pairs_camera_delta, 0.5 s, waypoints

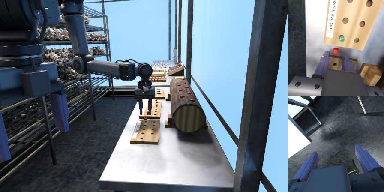R -188 69 324, 4 96 28, -50 26 -83, 94. L 8 79 932, 3 96 27, 99 0 -12, 34. Base. Camera 381, -4 -96 -28

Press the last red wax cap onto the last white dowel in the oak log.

R: position x=+0 y=+0 z=+0 | L: position x=+0 y=+12 z=+3
